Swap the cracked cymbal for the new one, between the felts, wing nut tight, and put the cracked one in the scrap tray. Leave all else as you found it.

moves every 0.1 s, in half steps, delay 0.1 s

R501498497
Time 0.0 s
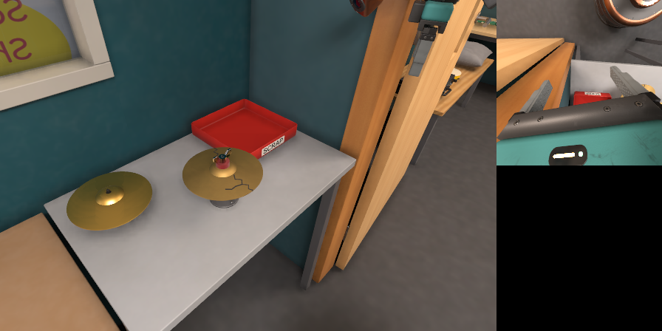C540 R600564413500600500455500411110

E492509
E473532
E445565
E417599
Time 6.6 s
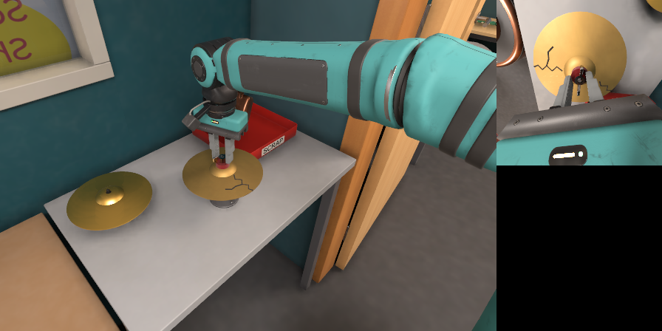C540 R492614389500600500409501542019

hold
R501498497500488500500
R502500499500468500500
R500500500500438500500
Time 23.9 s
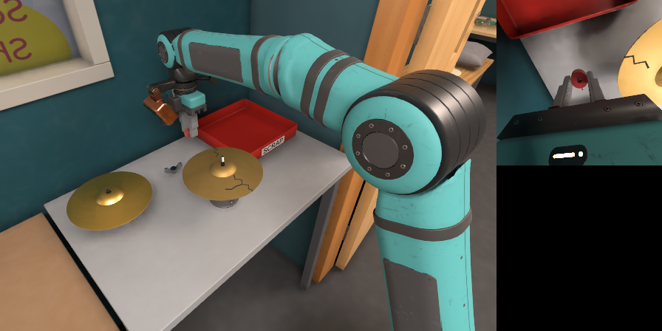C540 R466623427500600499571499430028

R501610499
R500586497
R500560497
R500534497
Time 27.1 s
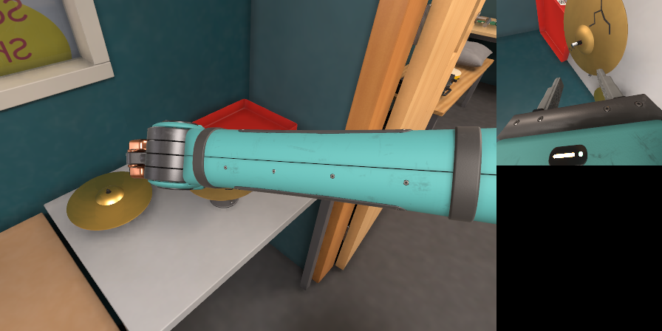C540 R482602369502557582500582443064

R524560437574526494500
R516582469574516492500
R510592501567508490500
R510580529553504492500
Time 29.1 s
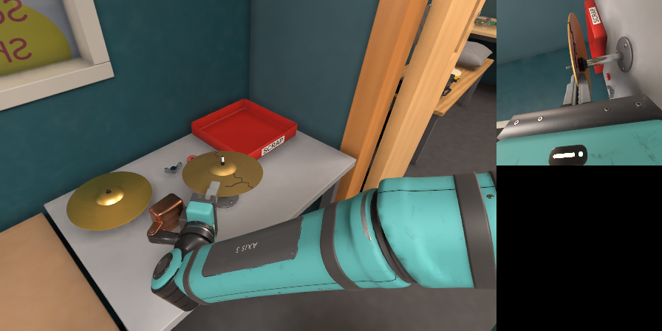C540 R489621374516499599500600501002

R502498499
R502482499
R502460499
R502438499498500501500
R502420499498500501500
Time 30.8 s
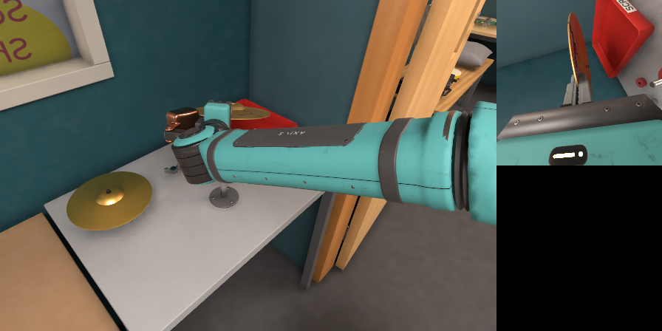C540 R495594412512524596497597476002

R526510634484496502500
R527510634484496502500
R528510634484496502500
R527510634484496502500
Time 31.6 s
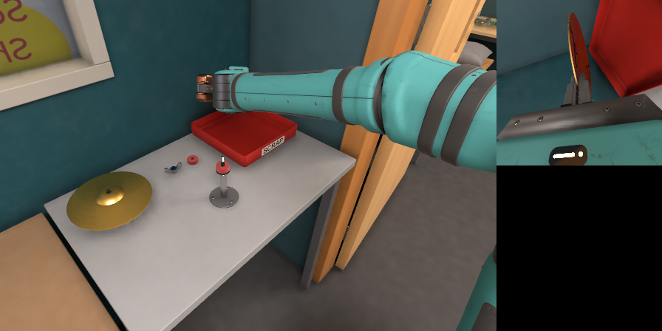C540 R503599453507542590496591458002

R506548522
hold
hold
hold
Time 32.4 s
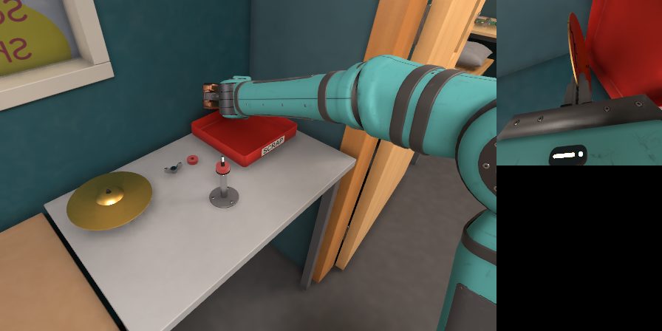C540 R504611460507544590496590456002

R498558496
R500550496
R500538496
R502522496
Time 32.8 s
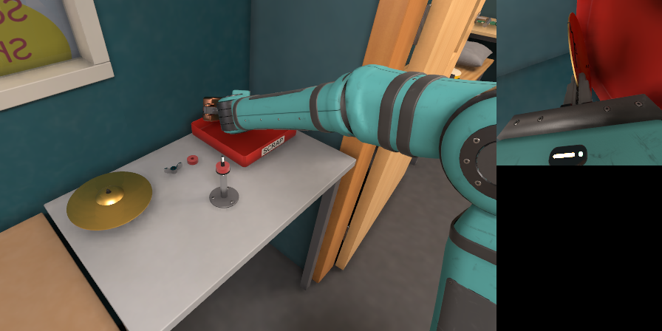C540 R504620460507544590496590457002

hold
hold
hold
R500496498
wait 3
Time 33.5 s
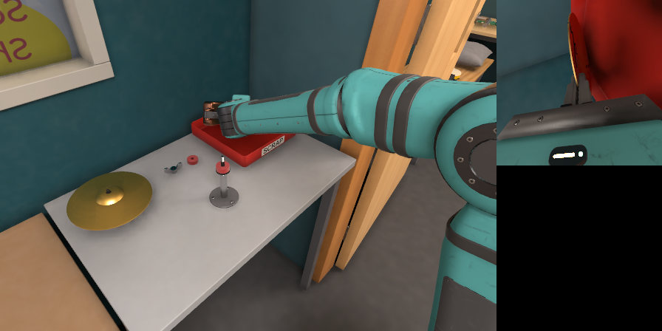C540 R504622460507544590496590456002

hold
R500494498
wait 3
R502496498500500500540
R502496498500500500540
R502496498500500500540
R500496498500500500537
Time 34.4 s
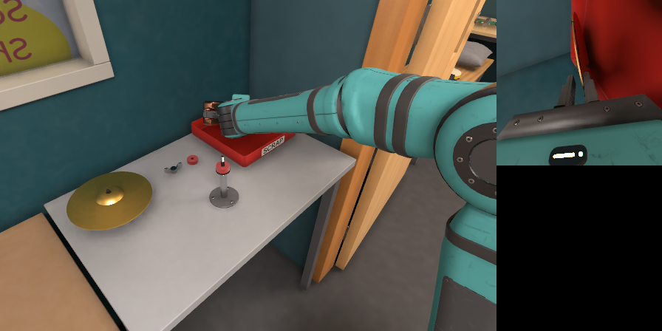C540 R504622460507544590496590456038

hold
hold
R502502494496500500500
R501512490486500501500
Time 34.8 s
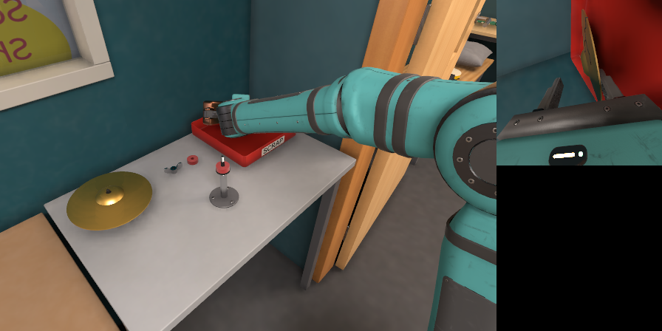C540 R503622460507544589496590456064

R501526486474500502500
R501536484464500503500
R499544482460500503500
R499548482460500503500
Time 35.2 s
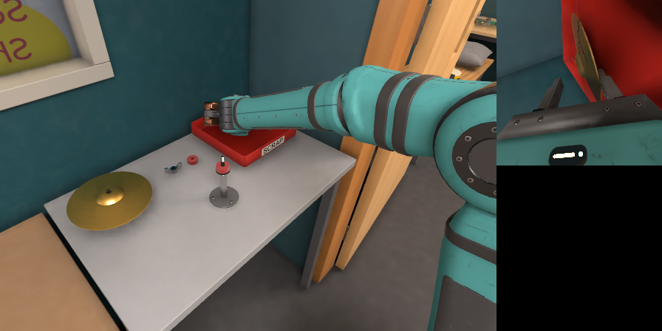C540 R504627458507557582496582444064

R498550480460500503500
R498550480460500503500
R498542476464500505500
R496530472468500504500
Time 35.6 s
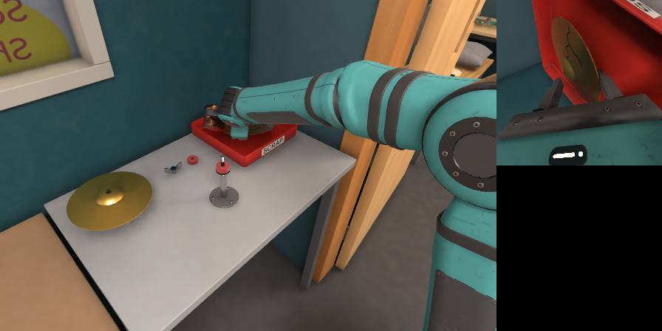C540 R503635456506572569495570429064

R497516466476500504500
R497506460482500501500
R499500462
hold
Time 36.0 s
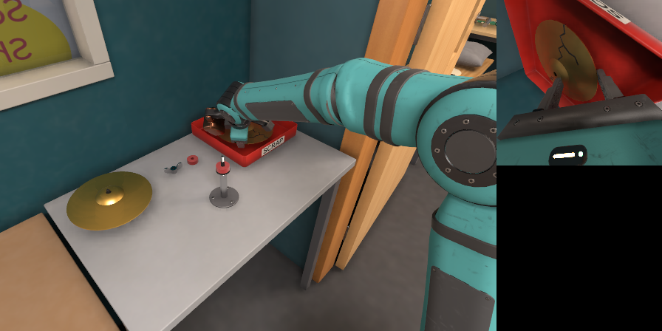C540 R503639450504582557493557418064

hold
hold
hold
hold
R500460498
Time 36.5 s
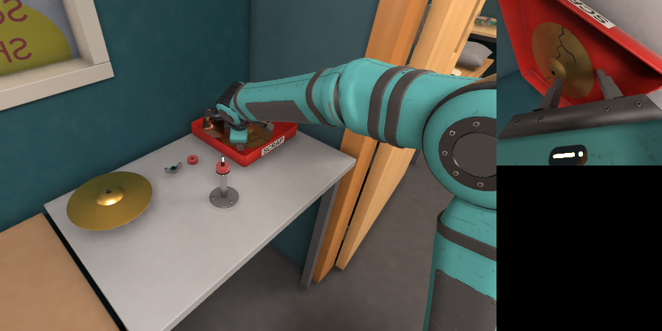C540 R503639448505583556493556417064

R500422498502500500500
R500382496504500500500
R497366492506498500500
R488360479508496499500
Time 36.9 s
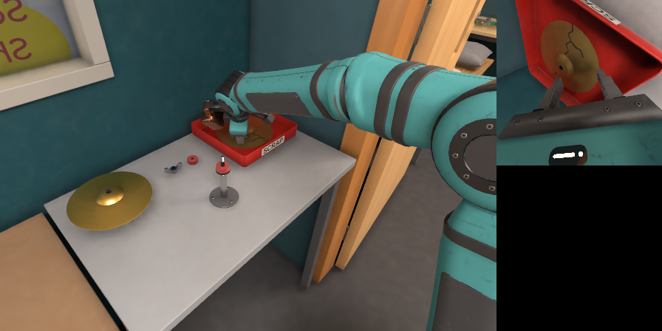C540 R503630448505582556494557418064

R477366460510490499500
R457390431514484501500
R443418409518478501500
R428450390522474501500
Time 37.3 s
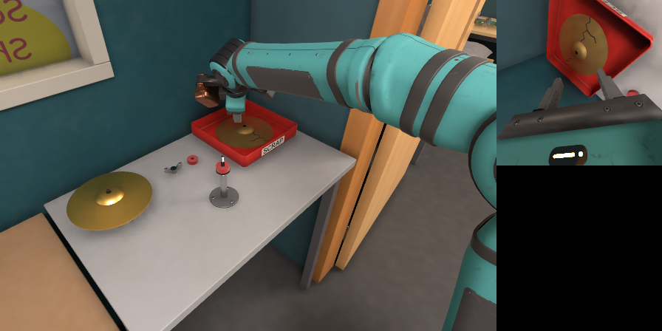C540 R498607441501579562499562421064

R424474382522470502500
R420486377522470503500
R421492376522468504500
R419494373522470505500
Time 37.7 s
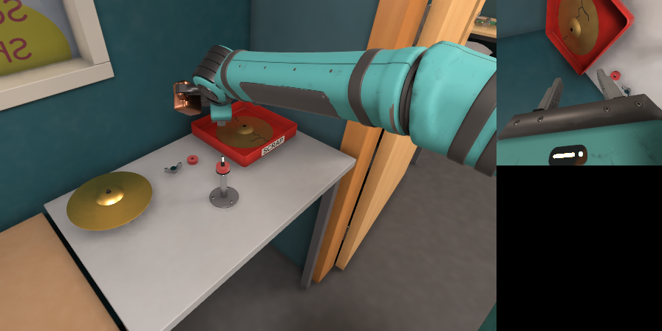C540 R487602425491571570509570429064

R420494373519468505500
R418494374519468506500
R419494374519468507500
R420494375519470508500
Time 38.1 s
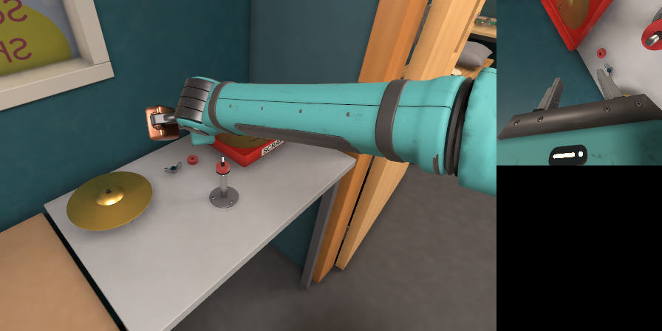C540 R472601402475561575519579442064

R418494373520470509500
R418494373520468510500
R418496372519468511500
R419504373519468512500
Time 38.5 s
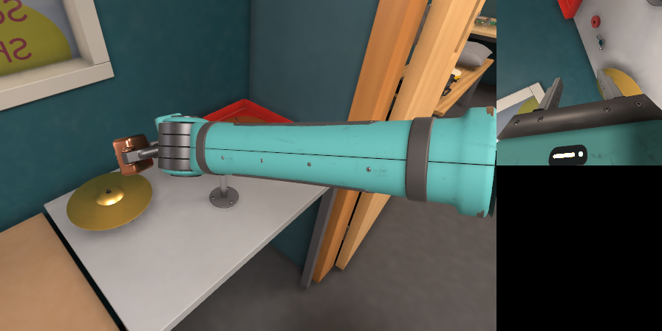C540 R460601383462552577524586454064

R422518379520470514500
R432542395521474516500
R444566412522478518500
R460594440521484519500
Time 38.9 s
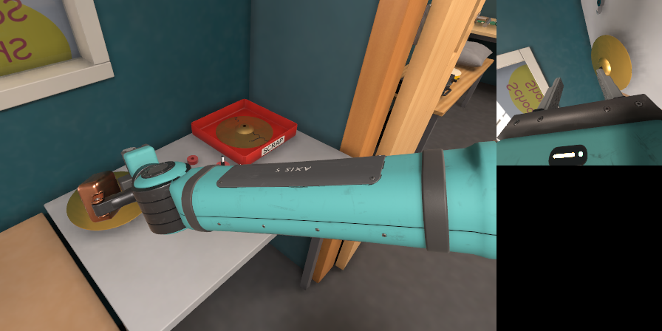C540 R447603364446540574524592468064

R476614466521490519500
R483622489519494518500
R484618507518496516500
R472590526514498512500
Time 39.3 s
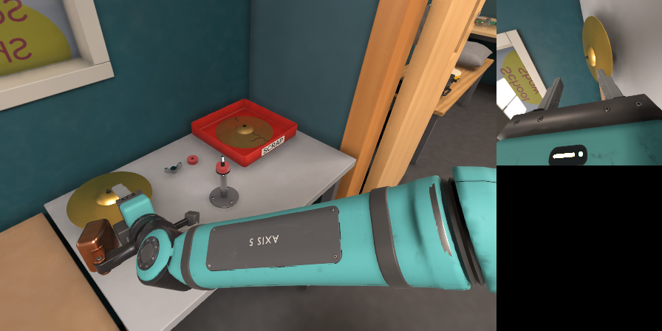C540 R442620356438525574516597481064

R459556544
R455526554
R457508555
R468502542
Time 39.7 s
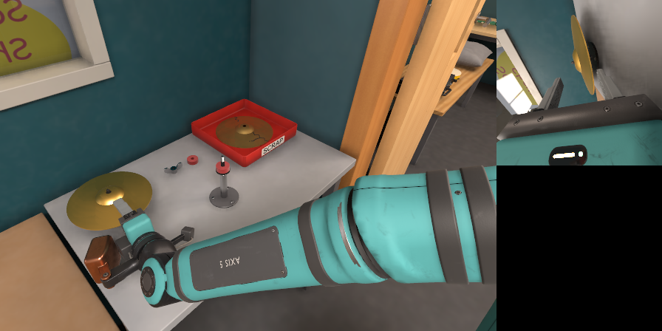C540 R436633362436518575512598487064

R482500524
hold
hold
hold
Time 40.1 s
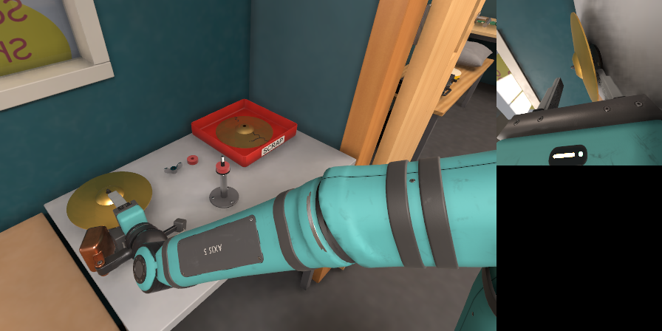C540 R431633367436518575512598487064

hold
hold
R503498500
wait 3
R503498500500500500460
R503498500500500500460
R501498501501500501460
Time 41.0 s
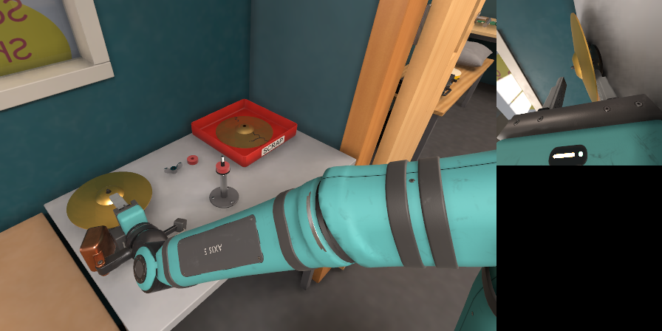C540 R432633368436518575512598487041

R500498500501500501470
hold
R501504499
hold
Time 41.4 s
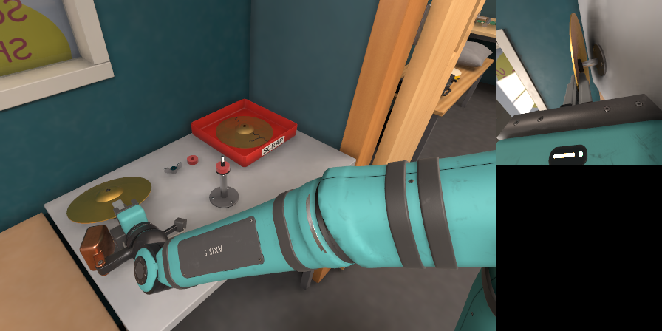C540 R432632368436514576509599489002

R501506498
R501504498
R501500498
R503492500
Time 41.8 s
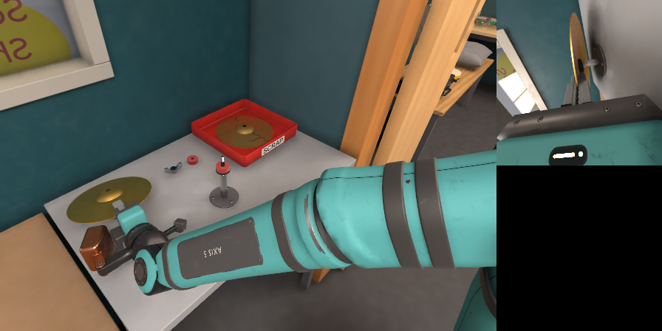C540 R432632368436514576509599490002

R503474500
R503450500
R501420499501500501500
R504398498507500507500
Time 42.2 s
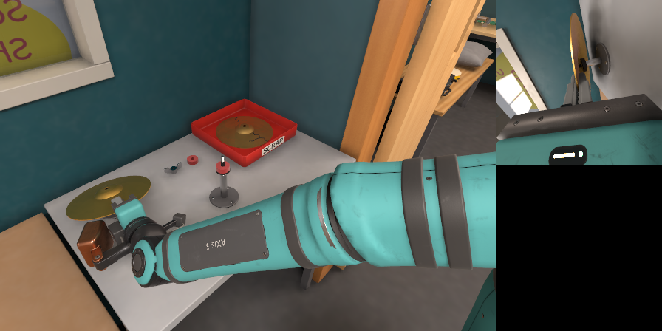C540 R432628368436518575512598487002

R513380501513504512500
R529376504516512515500
R557394508515524513500
R582426512512536510500
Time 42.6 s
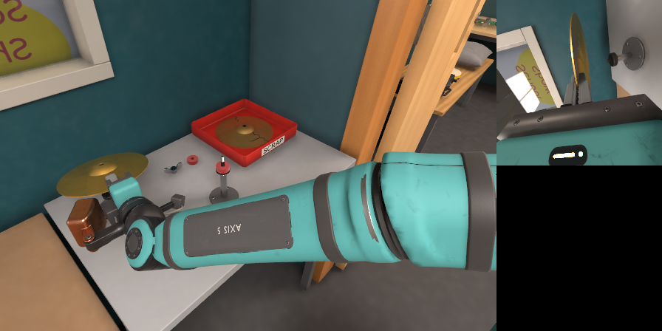C540 R434609368438509578506600493002

R600458513508544506500
R608480514507548504500
R611490513505548503500
R612494513504548501500
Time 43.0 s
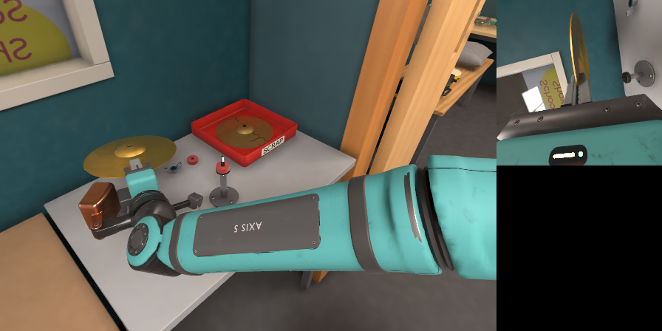C540 R450602370459504591501600497002

R612494513504548501500
R612496511504548501500
R612494510504550500500
R612496509504550500500
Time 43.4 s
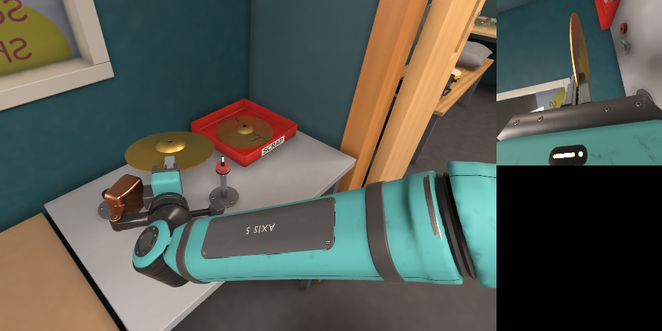C540 R468602373484502599500600498002

R612498508504548500500
R602508507504544499500
R575526505504532500500
R545540503502520500500
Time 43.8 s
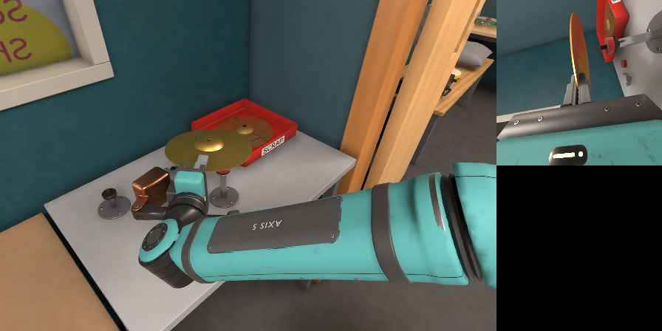C540 R485602374511501599500600499002

R519534500
R508518500
hold
R502498498502500500500
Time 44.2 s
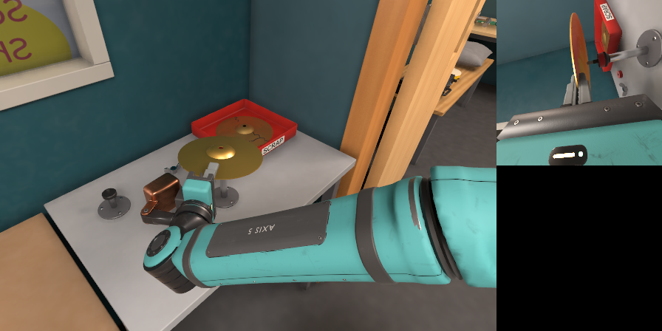C540 R489607374517500599500600500002

R502498498
hold
R503508501
R504522501
R504532502
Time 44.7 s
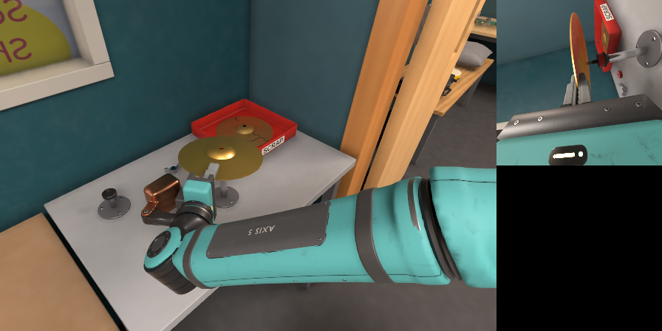C540 R489608374516500599500600500002

R503534502
R502532500
R503532500
R502532499
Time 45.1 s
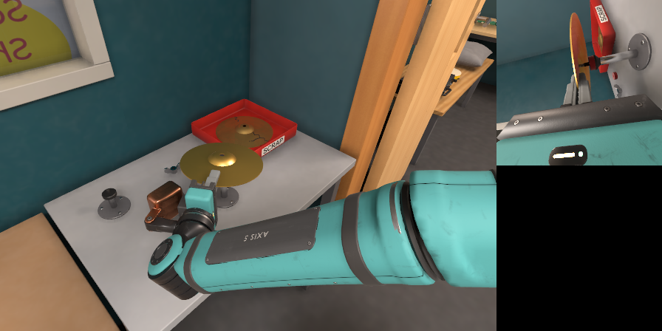C540 R489614375516500599500600500002

R502532500
R502524500
R502514499
hold
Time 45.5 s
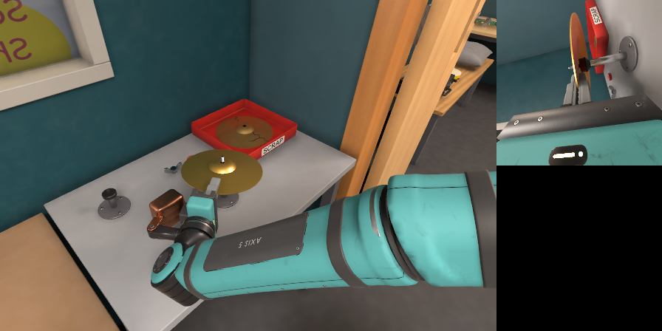C540 R489620375516500599500600500002

hold
hold
R502498498500500500540
R502498498500500500540
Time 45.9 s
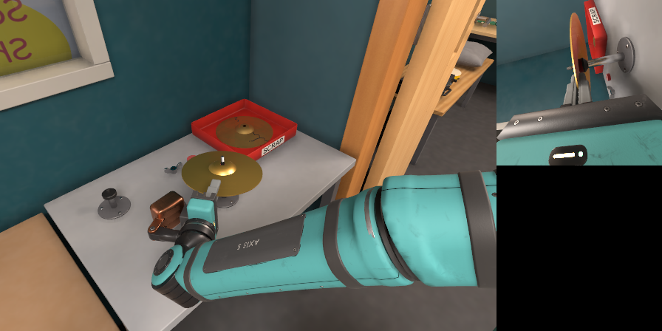C540 R489620375516500599500600500002

R502498500500500500540
R502498500500500500526
hold
hold
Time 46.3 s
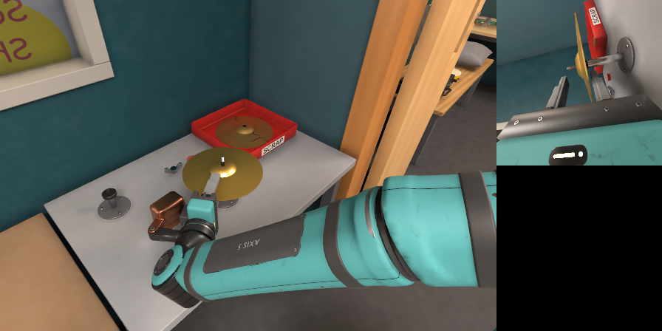C540 R489620375516500599500600500042

hold
hold
R499496492
R496498465
R490496437
